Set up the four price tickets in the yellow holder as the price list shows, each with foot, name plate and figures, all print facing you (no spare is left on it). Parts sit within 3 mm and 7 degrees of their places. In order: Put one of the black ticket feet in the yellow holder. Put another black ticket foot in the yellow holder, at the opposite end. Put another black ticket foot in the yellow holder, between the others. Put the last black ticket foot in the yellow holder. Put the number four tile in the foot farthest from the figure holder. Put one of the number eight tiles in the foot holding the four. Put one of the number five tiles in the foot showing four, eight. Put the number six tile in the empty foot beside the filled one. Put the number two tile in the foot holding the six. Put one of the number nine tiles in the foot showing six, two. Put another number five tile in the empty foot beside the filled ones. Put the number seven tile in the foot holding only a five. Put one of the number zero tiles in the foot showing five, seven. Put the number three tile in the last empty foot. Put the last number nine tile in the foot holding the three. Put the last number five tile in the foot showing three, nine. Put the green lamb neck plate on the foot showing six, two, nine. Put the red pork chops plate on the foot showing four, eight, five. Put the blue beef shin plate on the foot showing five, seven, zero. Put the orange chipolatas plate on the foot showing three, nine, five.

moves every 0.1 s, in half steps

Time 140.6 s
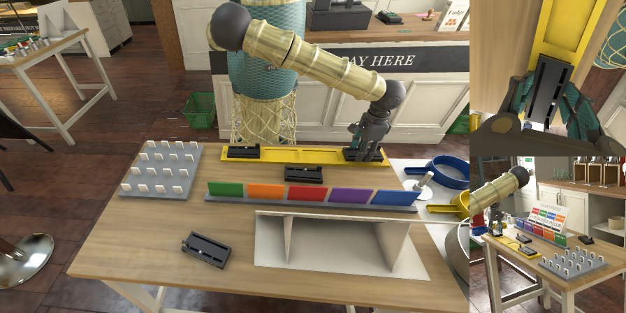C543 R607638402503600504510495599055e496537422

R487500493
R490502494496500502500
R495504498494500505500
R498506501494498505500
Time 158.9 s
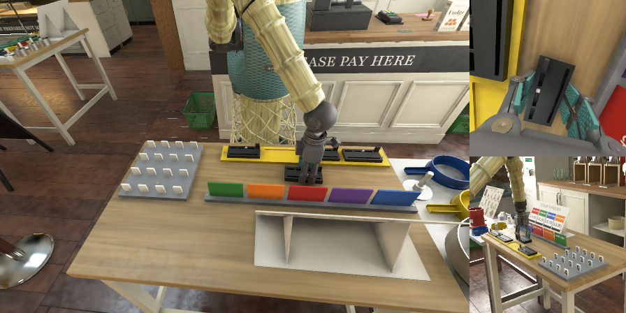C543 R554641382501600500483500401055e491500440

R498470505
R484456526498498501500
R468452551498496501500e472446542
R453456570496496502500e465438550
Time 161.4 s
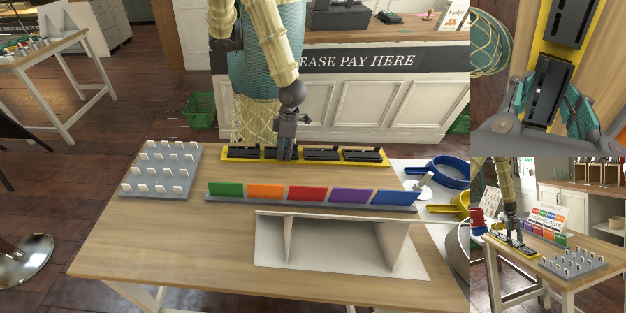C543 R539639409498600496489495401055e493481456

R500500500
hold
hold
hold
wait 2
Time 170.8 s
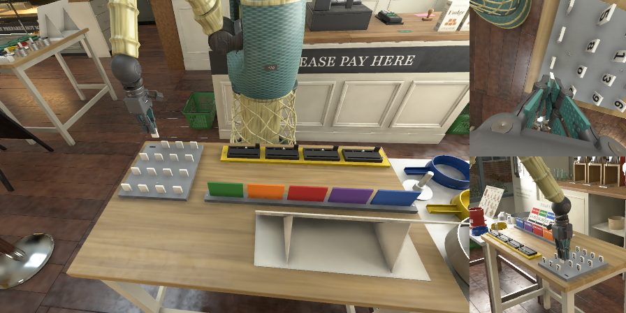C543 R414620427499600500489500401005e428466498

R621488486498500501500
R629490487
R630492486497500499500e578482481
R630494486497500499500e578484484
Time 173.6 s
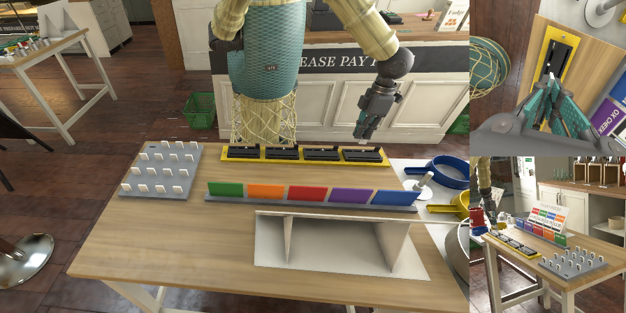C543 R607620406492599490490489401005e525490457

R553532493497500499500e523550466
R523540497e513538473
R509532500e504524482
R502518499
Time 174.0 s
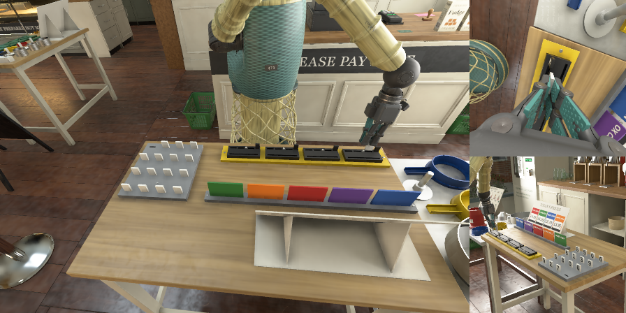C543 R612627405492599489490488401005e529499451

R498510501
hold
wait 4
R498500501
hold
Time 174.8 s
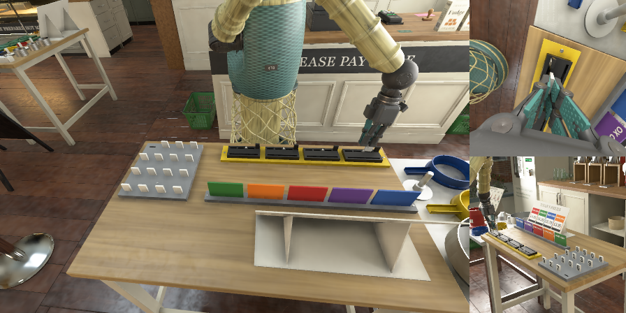C543 R612628405492599489490488401005e529499451

hold
R500500500
R503502501
R505506504e499508494
R507508505500502500500e497512490
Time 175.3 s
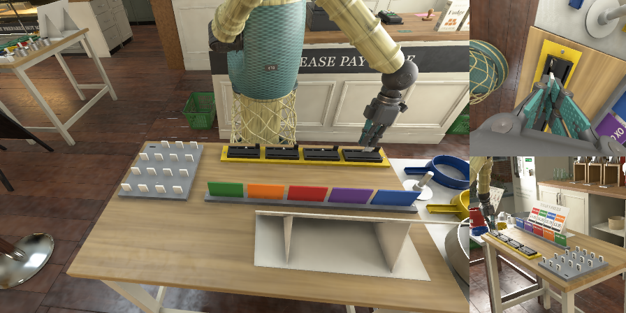C543 R612629405492599489490488401005e529500451

R505508502
R500500500
R500500500
hold
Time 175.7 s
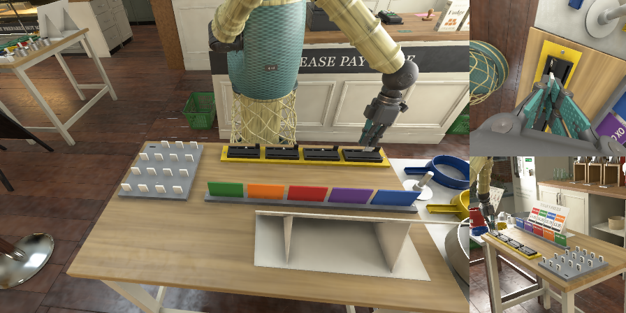C543 R612629405492599489489488401005e529500450

hold
hold
hold
R506500503
R510502506
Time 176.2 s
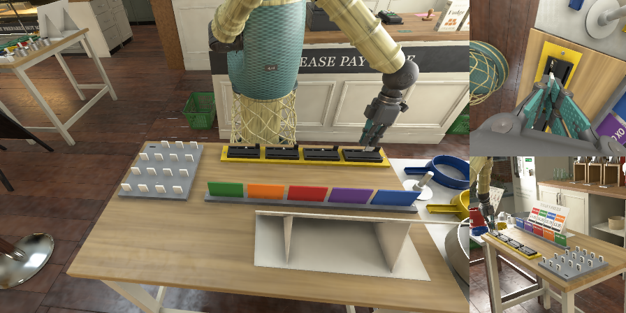C543 R613629406492599489489488401005e529501450

hold
hold
hold
hold
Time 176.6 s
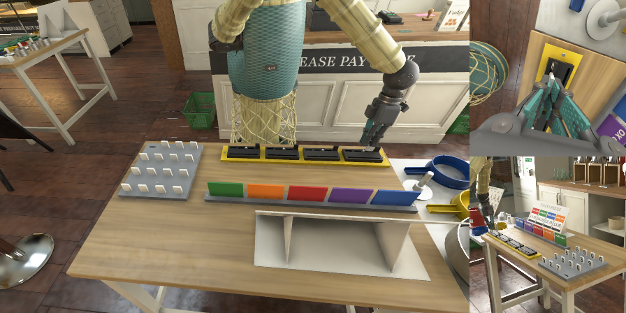C543 R613629406492599489489488401005e530501450

R500502500
R500504500
R500506500
R501506502
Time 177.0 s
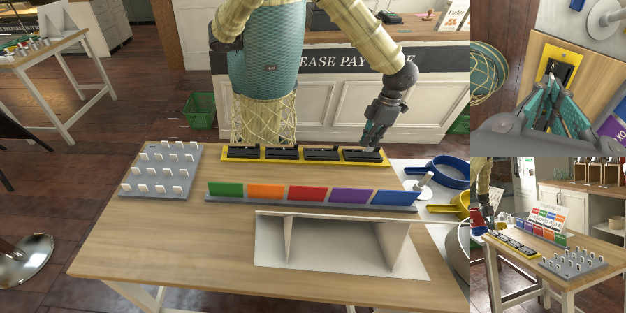C543 R613630406492599489489488401005e530501450

R501506502
R501506502
R500500500
hold
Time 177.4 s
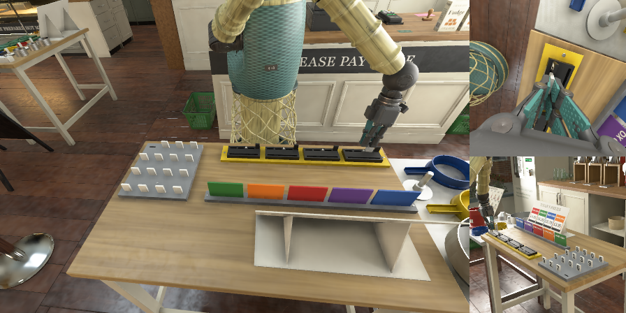C543 R613630406492599489489488401005e530501450

hold
hold
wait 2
R501496502
R500492500
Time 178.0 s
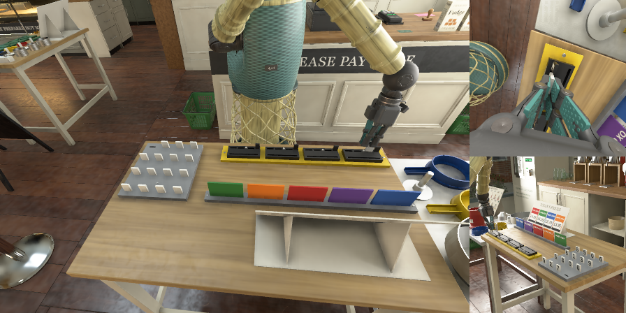C543 R614630406492599489489488401005e530501451

R496490500
R492492497
hold
R497498499
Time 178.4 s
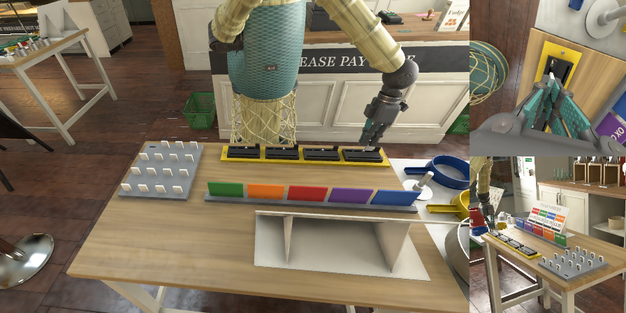C543 R612628406492599489489488401005e529500451

hold
hold
R500502500
R501506497
R501510497499500498500
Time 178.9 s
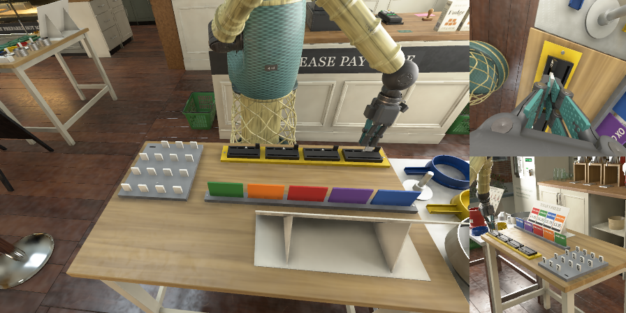C543 R612629406492599489489488401005e529500451

R502512499
R500500500500500500500
hold
hold
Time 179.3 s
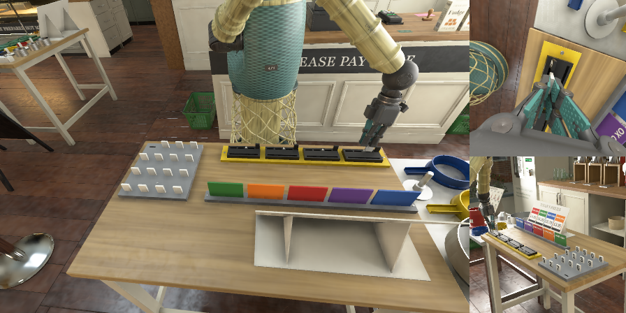C543 R613629405492599489489488401005e529500451

hold
hold
hold
R504500503
R506502503
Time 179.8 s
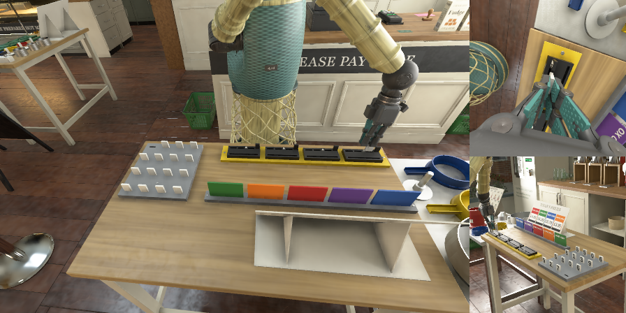C543 R613629406492599489489488401005e530500451

R506502503
hold
R500498500
hold
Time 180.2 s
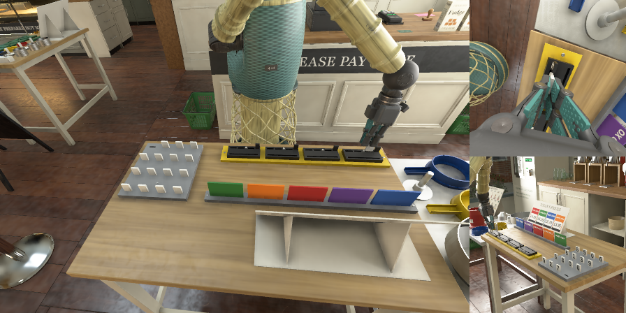C543 R613629406492599489489488401005e530500451

hold
R500502500
R500504500
R500506500
R500506500
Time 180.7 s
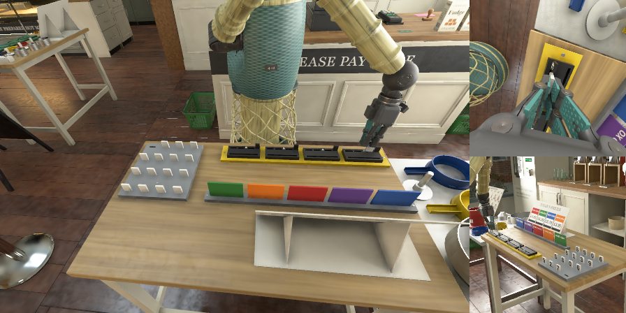C543 R613630406492599489489488401005e530501451

R500504500
R500500500
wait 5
R500494500
R500490500
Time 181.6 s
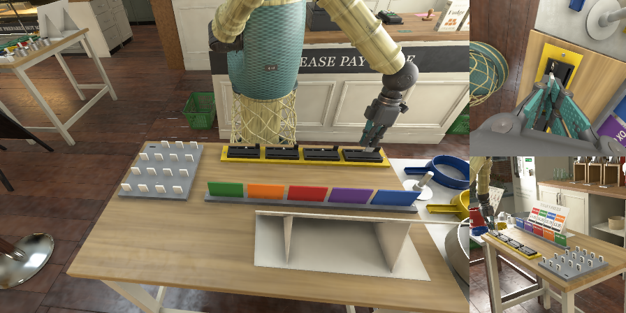C543 R613630406492599489489488401005e531500451

R496490500
R493492499502498499500
hold
hold
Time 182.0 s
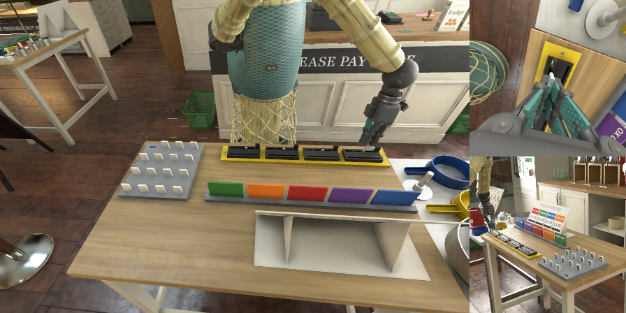C543 R612628406493599489490489401005e529499451

R500500500
hold
hold
R500500500503502496500
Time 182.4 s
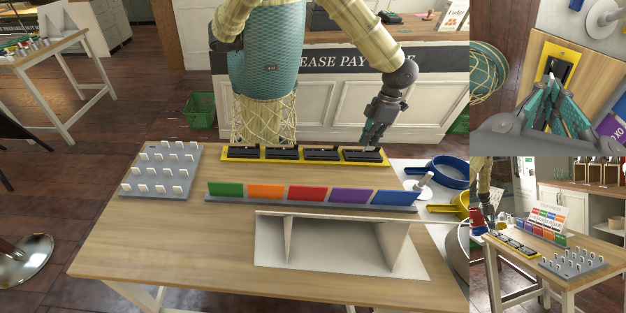C543 R612628406493599490490489401005e529499451

R502502499504502495500
R503504496508500494500
R503506496511500492500
R504506498511500492500
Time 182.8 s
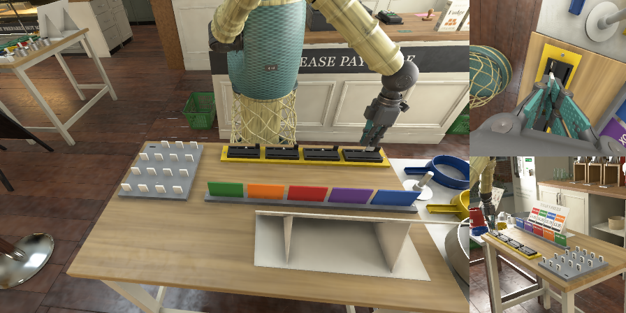C543 R613629405497600495489495401005e525502447

R502504499508502494500
R502502499504500495500
R501502502504500498500
hold
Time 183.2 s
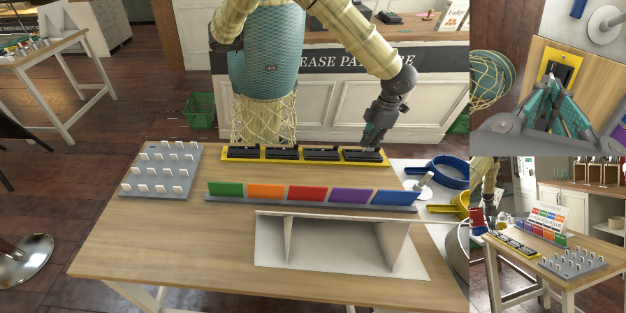C543 R613629405501600500488500401005e522505444

hold
hold
R500500500
R500504500
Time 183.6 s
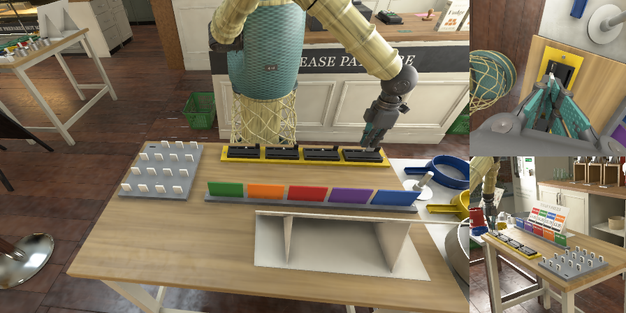C543 R613630405501600500488500401005e522505444

R500506500
R500506500
R500506500
R500506500
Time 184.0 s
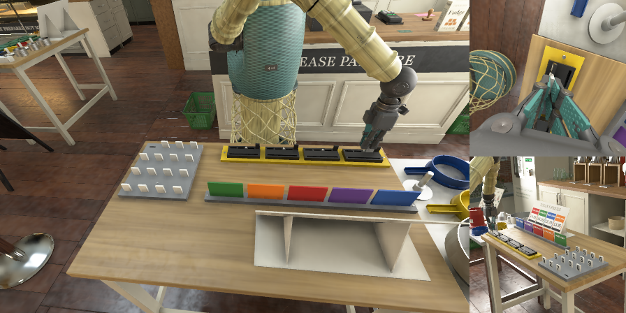C543 R613631405501600500488500401005e522506443

R500506500
R500506500
R501506502
R501506502
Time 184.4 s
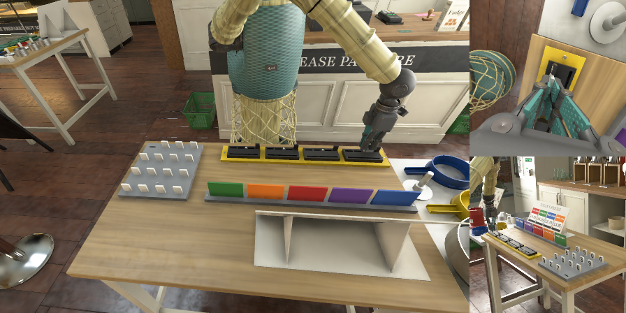C543 R613632405501600500488500401005e523506443

R500508500
R500508500
R500506500
R500508500
hold
R500506500
hold
R499506498
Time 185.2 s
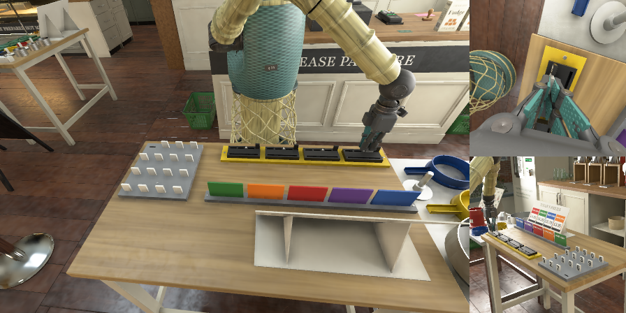C543 R613633405501600500488500401005e523506443

R498506501
R499506503
R501506502500500500500
hold
R503508501
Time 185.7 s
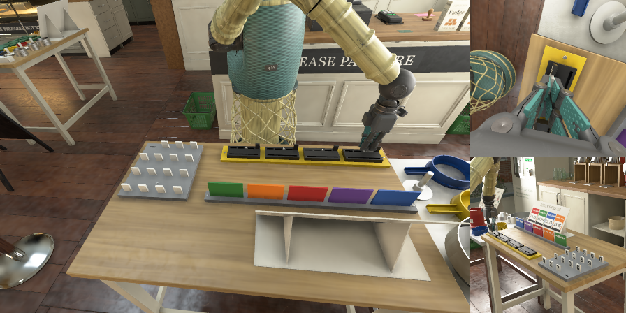C543 R613633405501600500488500401005e523506443

hold
R504506500
R502506499
R501506497
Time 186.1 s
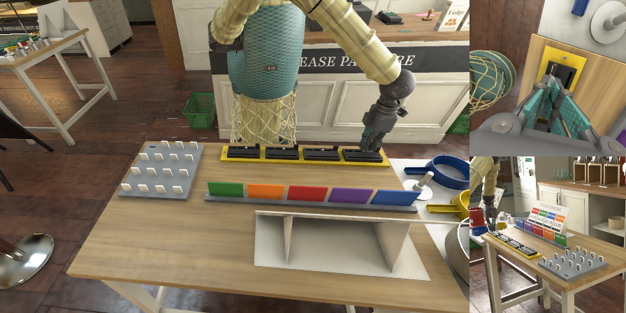C543 R613633405501600500488500401005e523506443

hold
R498506496
hold
R497506499
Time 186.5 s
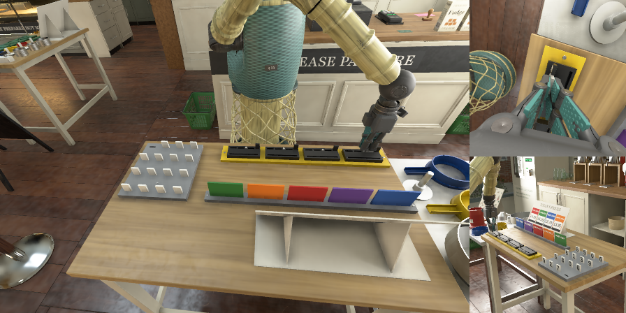C543 R613633405501600500488500401005e523507443

R496506502
hold
R496508505
R498506505
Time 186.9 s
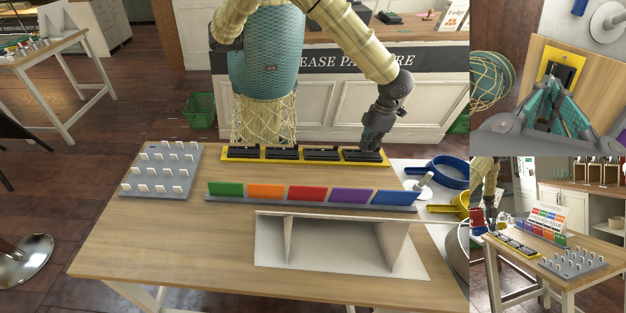C543 R613633405502600500488500401005e523506443

R499506507
R501508506
R503506505
R504506507
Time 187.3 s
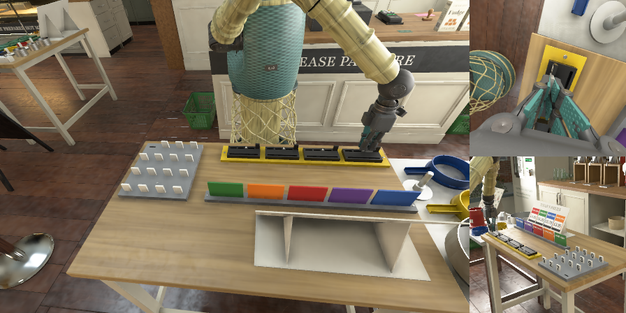C543 R613633405501600499488499401005e523505444

R505506506
R507506505
R510506506
hold
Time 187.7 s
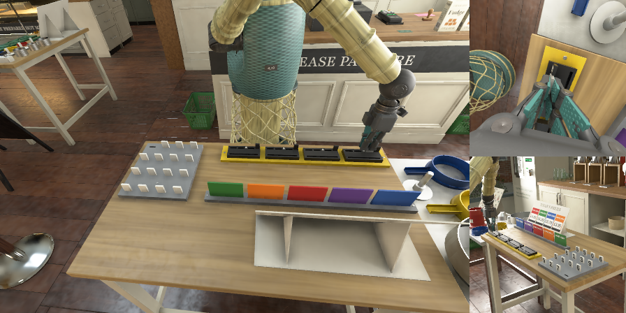C543 R614633405500600499488499401005e524506444

R508506503
R505506502
R504506500
R502506499
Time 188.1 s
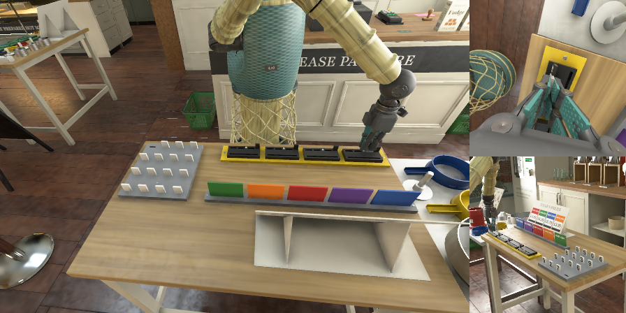C543 R613633405500600500488500401005e524506444

R499506498
R497506499
R497506499
R496506500
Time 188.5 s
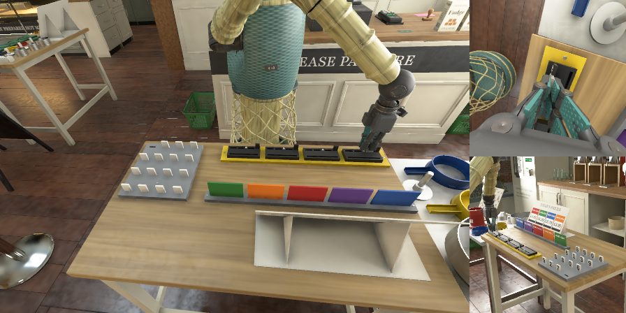C543 R613633405502600500488500401005e523506444

hold
R499506498
hold
R500506496
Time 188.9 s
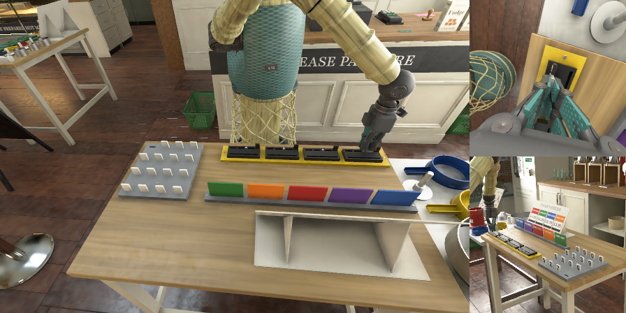C543 R613633405501600500488501401005e523506444

hold
R498506496
hold
R496506497
R495506496
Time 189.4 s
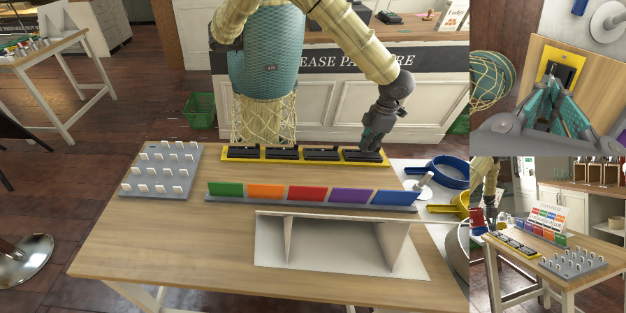C543 R613633405502600500488501401005e523506443

R494506497
R494506497
R492506497
R492508497
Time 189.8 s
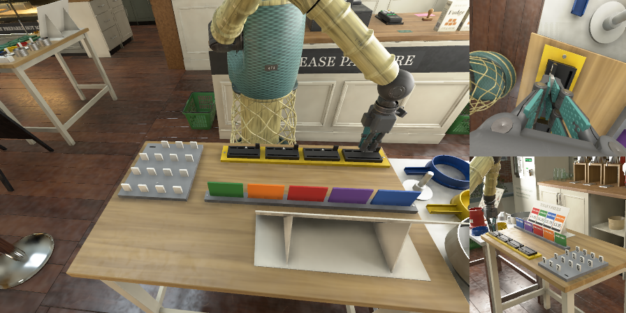C543 R613633405502600500489501401005e522506443

R490506498
R500500500500500500500
hold
hold
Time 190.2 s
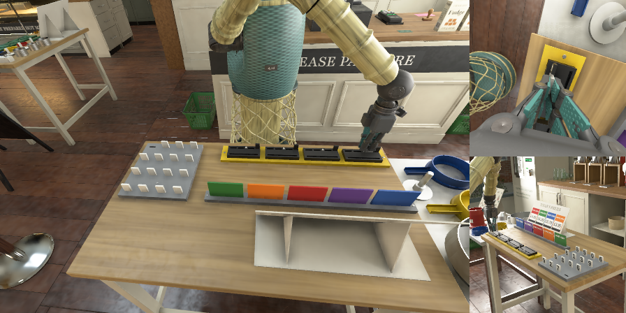C543 R613633405503600501489501401005e522506443

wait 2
R499504498
R499506498
R500508500
R500510500500500500514
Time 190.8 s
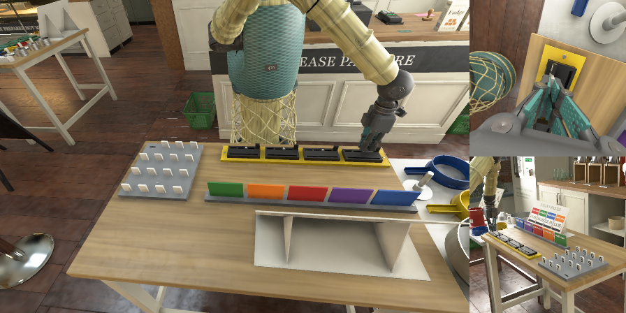C543 R613633405503600501489501401005e522506443

R500512500
hold
hold
hold
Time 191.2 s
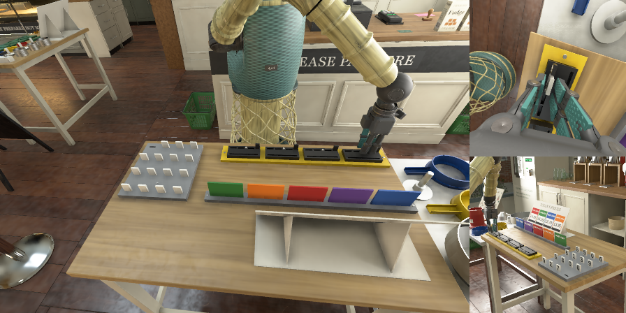C543 R613634404503600501489501401020e522507443

hold
R500500500
hold
hold
R500484500
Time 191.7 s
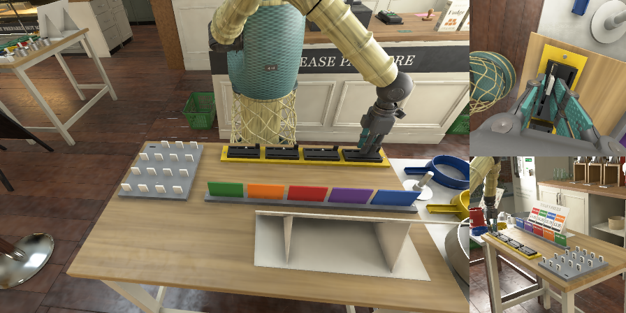C543 R613634405503600501489501401020e522507443

R497470499500500500503
R488458499e480478508
R473454496e467474506
R439464487e443470503
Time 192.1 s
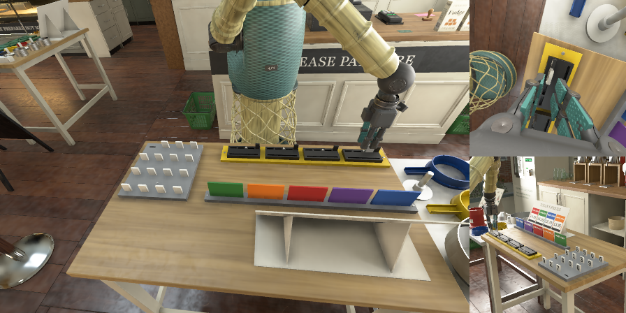C543 R610626404503600500489501401023e518502445

R406476479e428466501
R383484475501500502500e430456514
R376486475e441448526
R374490476e440454527
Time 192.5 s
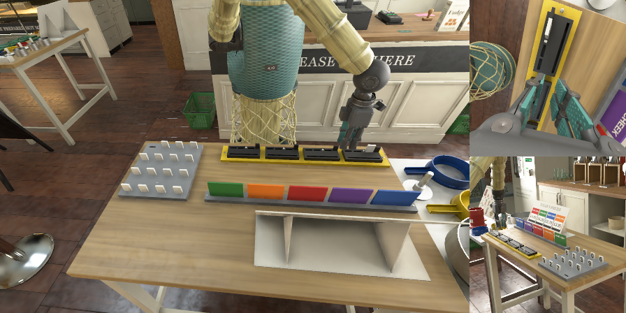C543 R587623399503600501489501401023e504492448

R372490475e425466517
R371492473e413478507
R372494475499500503500e408486505
R374496476e409492507
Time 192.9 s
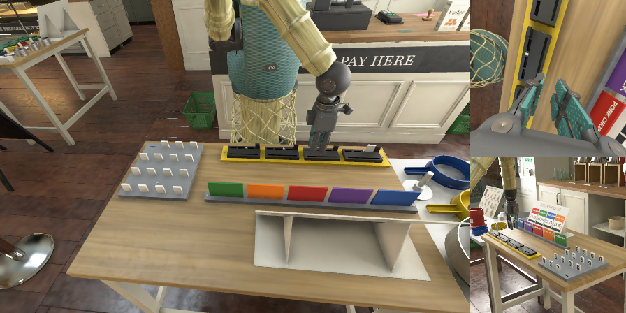C543 R559621394502600500489501401023e485487450

R373494474e408494510
R373494474e409496512
R372498475e411500511
R373498474e412502512
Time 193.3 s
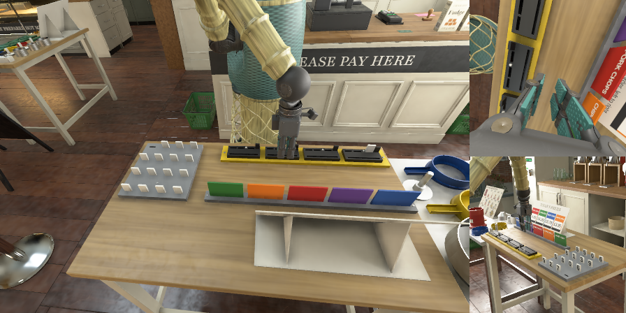C543 R531620388502600500489500401023e464486452

R373498474e414506516
R374498476e417508519
R374498476499500503500e418512520
R373498474e420514519
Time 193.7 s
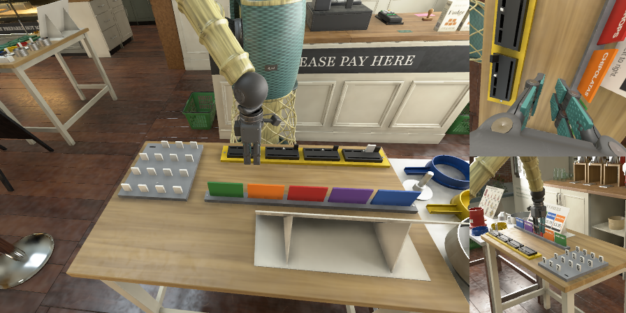C543 R504620383502600500489500401023e445488456

R373502474e423516520
R373502474e425520521
R374502476e428522522
R374504476500500504500e430524521
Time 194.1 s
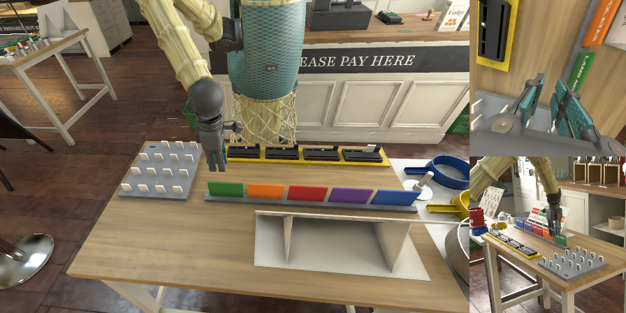C543 R476620377502600500489500401023e427492461

R376504475e435528518
R386508476e443528516
R396508478e451526514
R416510483e463522508
